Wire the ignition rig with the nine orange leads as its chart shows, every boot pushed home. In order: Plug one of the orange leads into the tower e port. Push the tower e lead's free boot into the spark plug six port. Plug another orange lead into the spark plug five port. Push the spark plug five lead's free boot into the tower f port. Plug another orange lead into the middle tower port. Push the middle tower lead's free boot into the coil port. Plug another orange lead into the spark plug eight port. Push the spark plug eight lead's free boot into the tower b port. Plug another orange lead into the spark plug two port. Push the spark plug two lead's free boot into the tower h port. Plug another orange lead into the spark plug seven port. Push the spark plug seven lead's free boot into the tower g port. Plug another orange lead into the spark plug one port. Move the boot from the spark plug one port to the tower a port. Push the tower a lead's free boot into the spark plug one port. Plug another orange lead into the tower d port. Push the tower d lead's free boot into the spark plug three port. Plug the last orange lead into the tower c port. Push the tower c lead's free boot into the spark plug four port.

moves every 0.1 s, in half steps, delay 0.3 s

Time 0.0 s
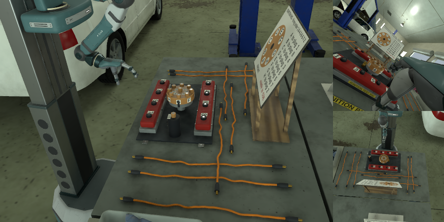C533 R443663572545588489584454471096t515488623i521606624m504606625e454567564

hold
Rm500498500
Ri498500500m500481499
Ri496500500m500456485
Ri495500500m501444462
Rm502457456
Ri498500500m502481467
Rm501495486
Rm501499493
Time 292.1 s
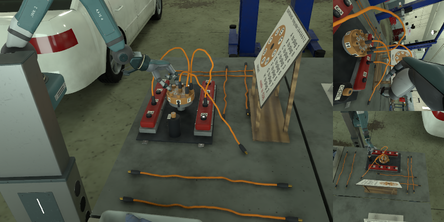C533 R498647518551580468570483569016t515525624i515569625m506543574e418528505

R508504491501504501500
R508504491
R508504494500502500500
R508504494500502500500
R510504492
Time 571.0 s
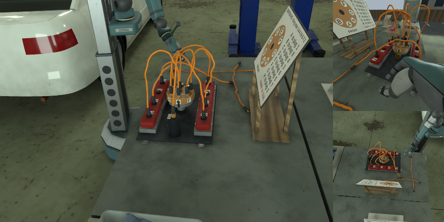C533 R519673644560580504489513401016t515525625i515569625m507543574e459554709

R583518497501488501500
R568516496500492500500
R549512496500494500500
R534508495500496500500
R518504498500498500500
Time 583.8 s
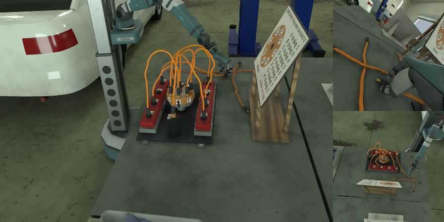C533 R575701643513599496574487434015t515526624i515567625m507544565e488602707

Ri500499500m499500506
Rm500500502
Rm500500502
Rm500501501
hold
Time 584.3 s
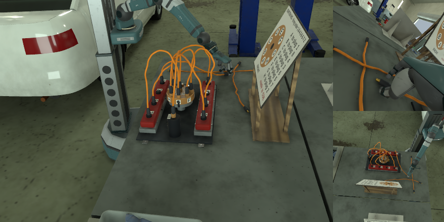C533 R575701643513599495574487434017t515524624i515570625m506543573e488602706

Rm500501501
hold
R499498501
R497488503
R492476506501502501500
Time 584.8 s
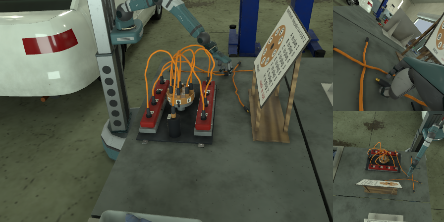C533 R575701643513599495574487434017t515524624i515570626m506544574e488602707

R481460512504504501500
R468446520509508502500
R451438531514512502500
R433436539519518503500
R413436546526524504500
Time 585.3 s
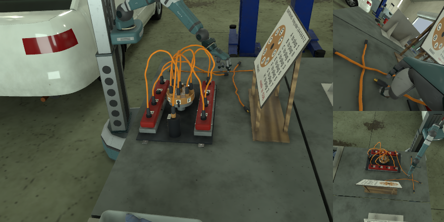C533 R571693646512599498572490432017t515524624i515569626m506544574e485593709

R401440551529528507500
R391446550530532508500
R385452547532536510500
R380456540533540511500
R376460533533542511500
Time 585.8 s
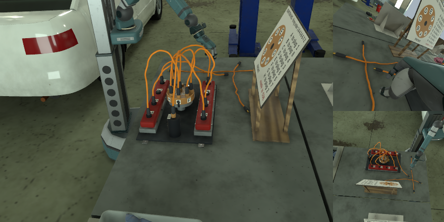C533 R552679657511598514558505419017t515524624i515569626m506544574e474575715

R371466527530546511500
R368470521529546513500
R366476514529548513500
R366480509526548513500
R367486504525548511500
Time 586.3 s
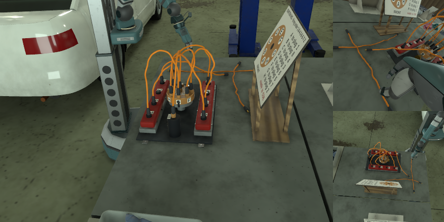C533 R518667668515592537520534408017t515524624i515569626m506544574e453557726

R374490500522544512500
R389494497519538509500
R408498498515530508500
R428500497512524505500
R449500497507518504500
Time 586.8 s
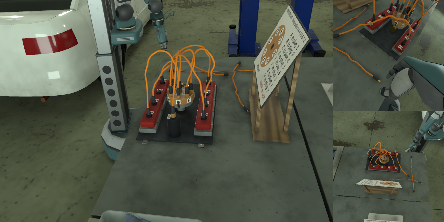C533 R487664670525585547480552417017t515524624i515569626m506544574e440552732

R473500497
hold
hold
hold
hold
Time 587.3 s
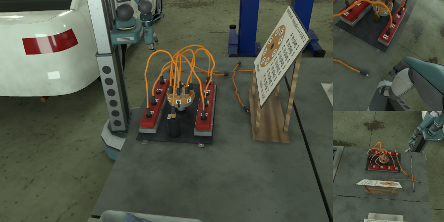C533 R476663670529583548468555423017t515524624i515569626m506544574e436551733

hold
B500500503
B500500509
B500500518
B500500528
B500500536
B500500544
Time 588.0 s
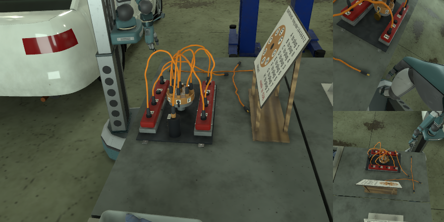C533 R478663672527583549470555422017t515524624i515569626m506544574e437551733

R501500501 B500500551
B500500559
B500500565
B500500571
B500500576
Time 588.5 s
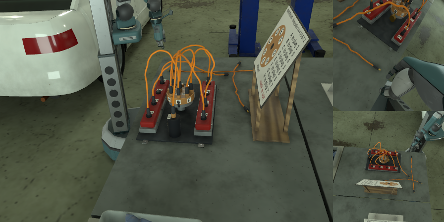C533 R491663684519583552483555418017t515524624i515569626m506544574e440551738

B500500580
B500500582
B500500585
B500500586
B500500587
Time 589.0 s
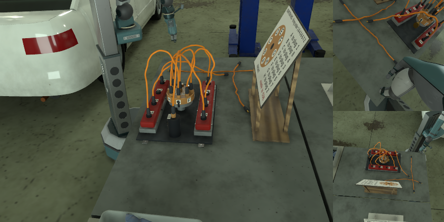C533 R508663709504583556506555417017t515524624i515569626m506544574e444551747

B500500586
B500500585
B500500582
B500500578
B500500574
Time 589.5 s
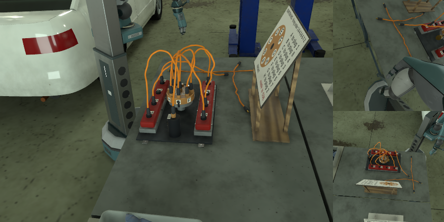C533 R517663737488583555529555422017t515524624i515569626m506544574e446551756

B500500570
B500500563
B500500556
B500500549
B500500542
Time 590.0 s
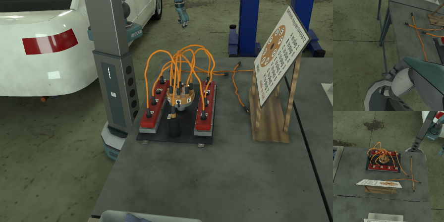C533 R518663767474583550549555433017t515524624i515569626m506544574e444551765

B500500534
B500500525
R501500499 B500500516
hold
B496500501
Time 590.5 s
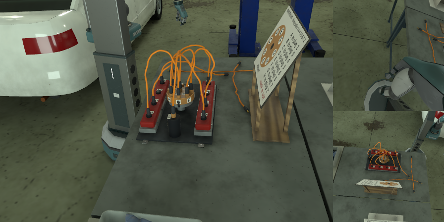C533 R515663784467583545559555442017t515524624i515569626m506544574e442551772

B487500499
B476500500
B466500500
R498498496 B457500501
B449500501
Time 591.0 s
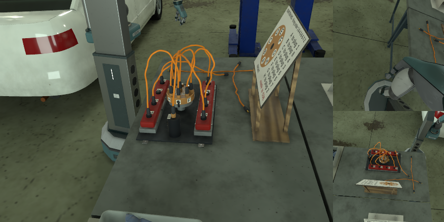C533 R513664781466583544560555442017t515524624i515569626m506544574e440551767

B442500501
B436500501
B432500501
B429500501
B428500501
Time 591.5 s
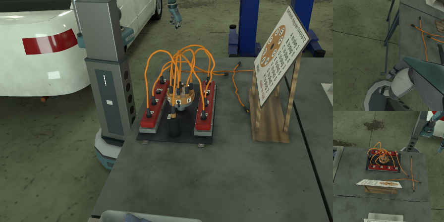C533 R503663759466583544560555442017t515524624i515569626m506544574e432551749

B429500502
B431500502
B435500501
B441500501
B448500501
